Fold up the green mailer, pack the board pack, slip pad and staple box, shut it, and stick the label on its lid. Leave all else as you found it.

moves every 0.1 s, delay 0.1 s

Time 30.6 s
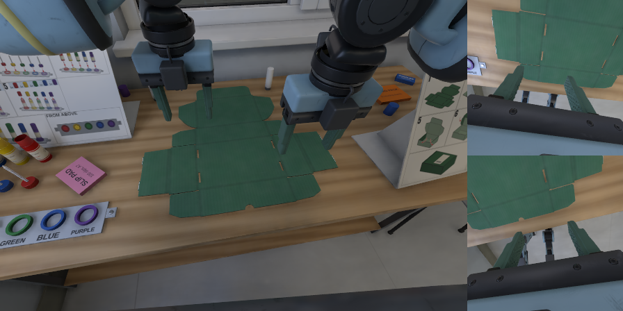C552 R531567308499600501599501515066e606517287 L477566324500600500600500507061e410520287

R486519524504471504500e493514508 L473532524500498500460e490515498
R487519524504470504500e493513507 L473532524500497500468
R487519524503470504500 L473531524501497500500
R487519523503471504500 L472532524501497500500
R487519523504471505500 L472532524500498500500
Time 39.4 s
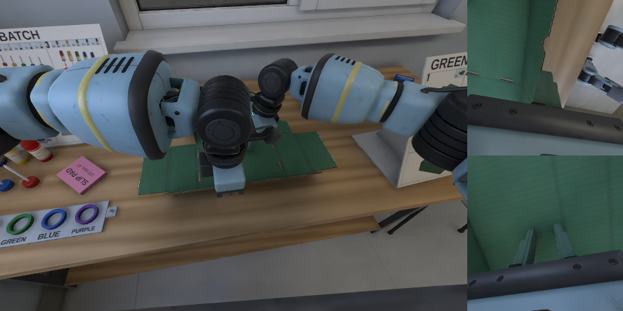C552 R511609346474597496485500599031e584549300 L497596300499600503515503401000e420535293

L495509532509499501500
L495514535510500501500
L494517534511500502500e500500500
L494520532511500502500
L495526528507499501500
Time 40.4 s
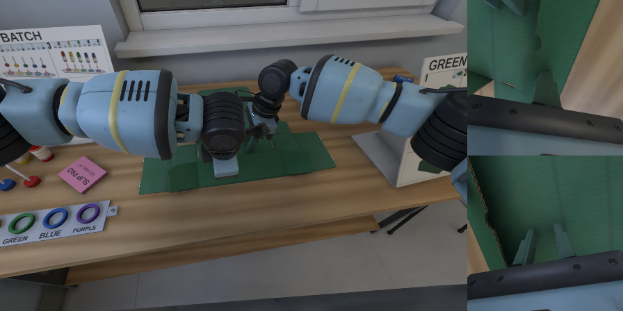C551 R511609347474597497485499599031e584550301 L494605321496596527515527405000e421538294

hold
hold
hold
L498519507
hold
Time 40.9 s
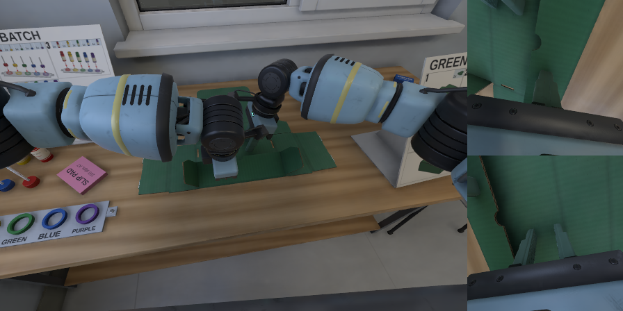C552 R511609347474596497485499599031e584549300 L494607322496596527515527405000e421539294

hold
hold
hold
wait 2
L498515505
hold
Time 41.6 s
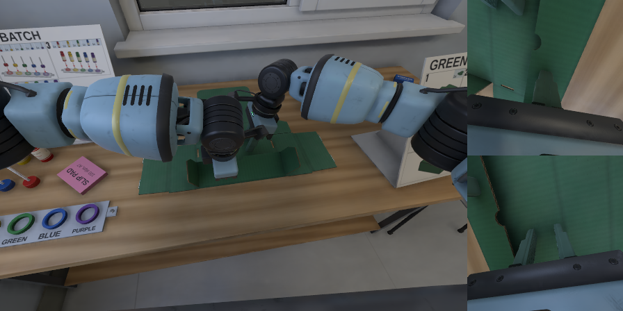C552 R511609347474596497485499599031e584549301 L494607322496596527515527405000e421539294

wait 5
L498516504
hold
L498514504
L498505504
L499492504
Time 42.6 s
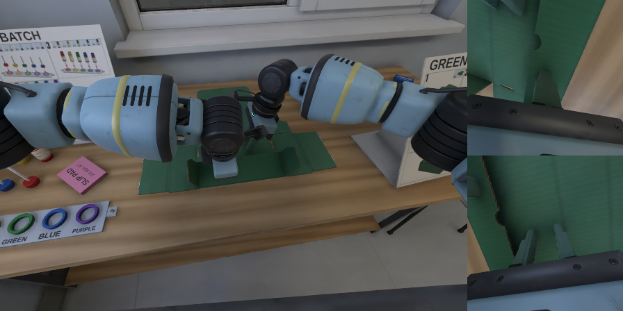C551 R511609347474596497485499599031e584549301 L494607322496596527515527405000e421539294

L499473504498500500500e498482499
L498456503497500499500e497474498
L495452495496500499500e493473496
L490459486495500499500
L483476473495500499500
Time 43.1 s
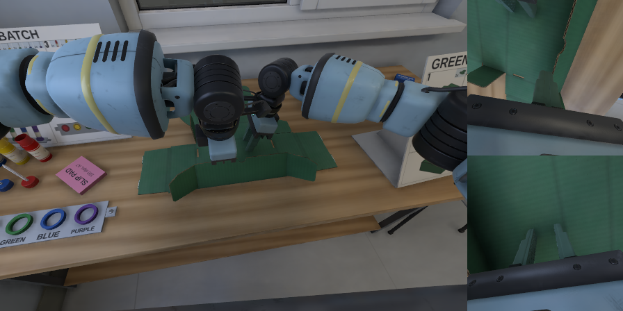C552 R511608346474596496485500599031e584549300 L492590320496597523515523404000e419530292

L475494462494500499500
L472502457494500499500
L472504457494500500500e469500488
L474511459494500500500e473503488
L477521465494500499500e477510489
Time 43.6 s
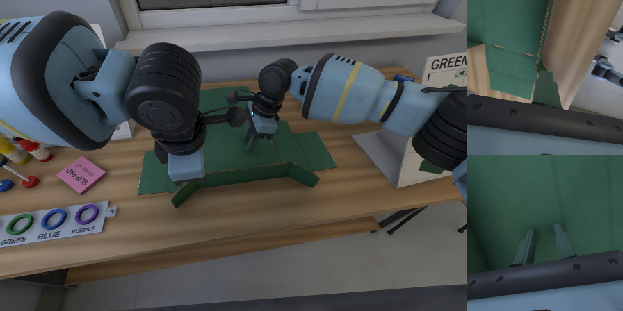C552 R511609346474596496485500599031e584549300 L480585300498599514515514402000e404527287

L486536480e487521495
L494546495498499500500e495525500
L499543501
L500532502
L500518502
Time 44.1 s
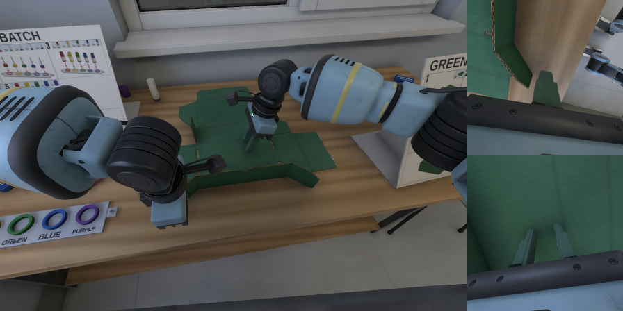C552 R511609346474596496485500599031e584549300 L474601290499600509516509402000e397537285

hold
hold
hold
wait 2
L499502504
L499502505
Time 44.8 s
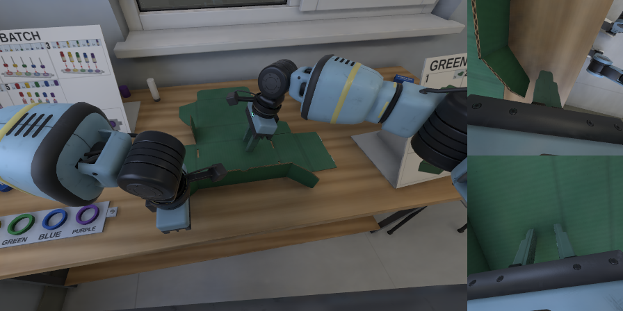C552 R511609346474596496485500599031e584549300 L474607290499600509516509402000e398540285

hold
hold
hold
L507496499499500500500
L515489496498500500500
L525484499497500500500
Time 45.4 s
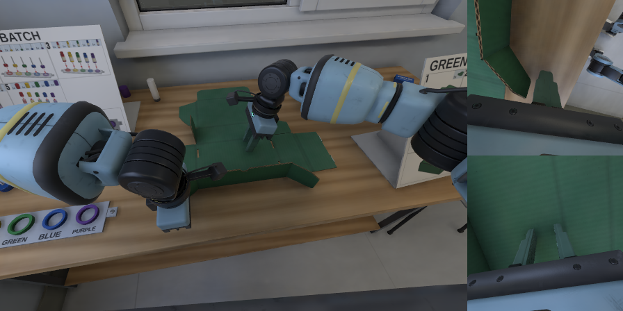C552 R511609346474597496485500599031e584549300 L475606290499600509516509402000e399540285

L533483503496500500500
L538488512495500499500e536493514
L537493520496500499500
L529497521497500499500
L520499518498501499500
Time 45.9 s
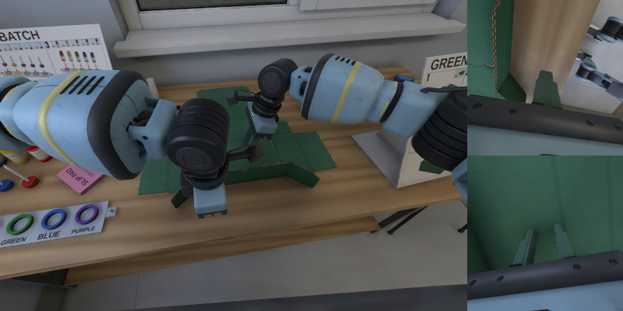C552 R511609346474596496485500599031e584549300 L490598292499600503516503401000e415536292

L509497520501501500500
L500494525504500500500
L496499526506500501500
L495506525507500501500
L496508527508500501500
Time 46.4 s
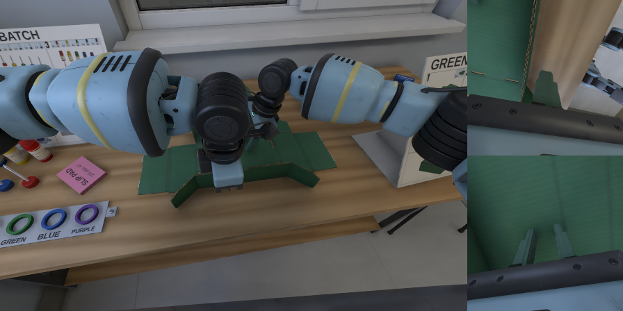C552 R511609346474596496485500599031e584549300 L496596304499600506516506401000e420535293

L495507529509500501500e501497500
L495512531510500502500e501497500
L495518531511500502500
L496525526507500501500
L497527520
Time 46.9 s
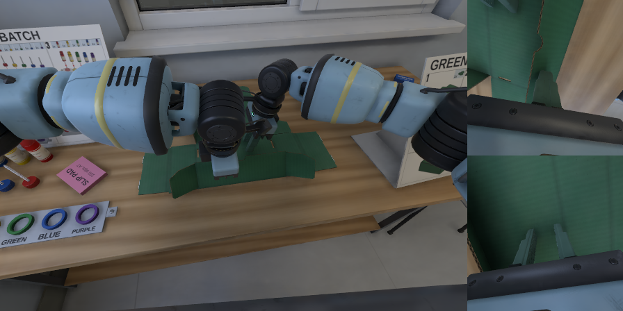C552 R511609346474596496485500599031e584549300 L494601318496597523515523404000e420536293

L498523513
L498518509
L498515507500499500500
hold
L499515507
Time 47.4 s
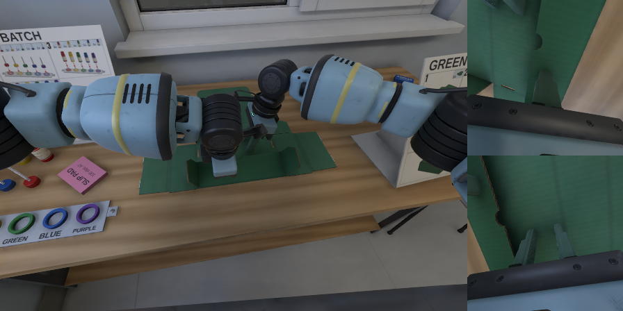C551 R511609347474596497485499599031e584550301 L493607323497597526515526405000e421540294

hold
hold
hold
hold
hold
L499515507
hold
hold
L499516507
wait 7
L499517507
hold
hold
hold
L499515507
L499506507
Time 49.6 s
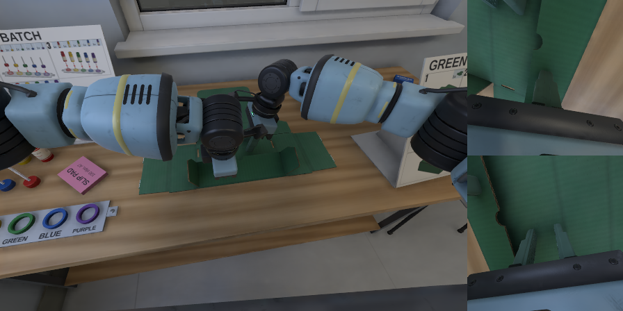C551 R511609347474597497485499599031e584550301 L493607323496596526515526405000e421540294

L499493507
L499474507499500500500
L499457504498500500500e497474498
L496452494496500499500e492472496
L490459484495500499500e486476494
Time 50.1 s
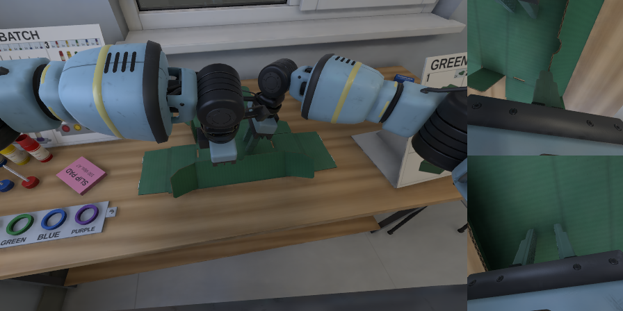C552 R511609346474596496485500599031e584549300 L493593323496597524515524404000e420533293

L482477472495500499500
L475493462494500499500
L472501457494500499500
L472504457494500499500
L474512459494500499500e471503487
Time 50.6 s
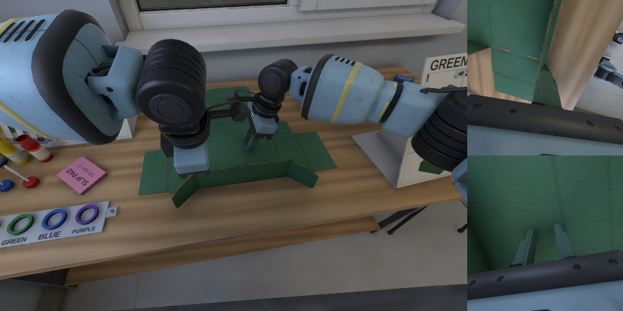C552 R511609346474596496485500599031e584549300 L481585304498599515516516402000e407528288

L477521465494500500500e475508489
L485536479
L494547494
L499543501
L500531502499500500500
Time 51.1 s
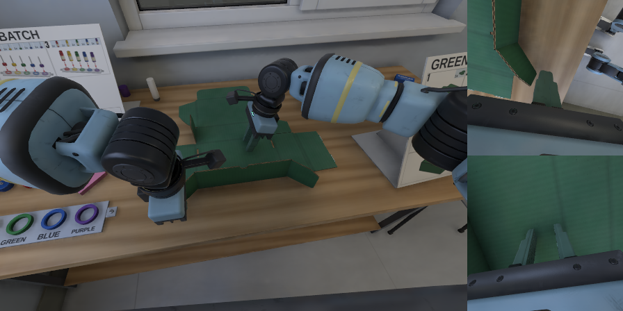C552 R511608346474596496485500599031e584549300 L473600291498600509516510402000e397535284

L500517502
hold
L500502502
hold
L499502503500500500526
L495504508502500500500
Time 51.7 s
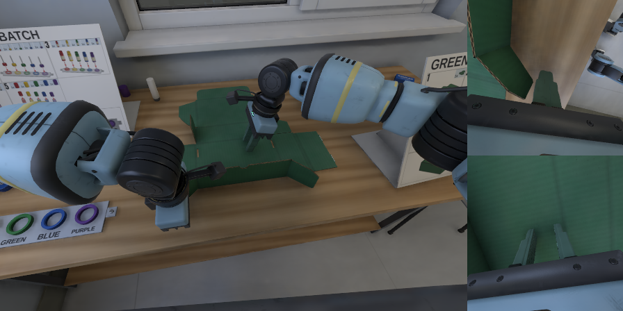C552 R511609346474596496485500599031e584549300 L473606291499600509516509402000e397540285

L490506514505500501540
L488506519506500501532
L489505522505500501500e494497496
L495501525e498496499
L502496527500500500500e505495503
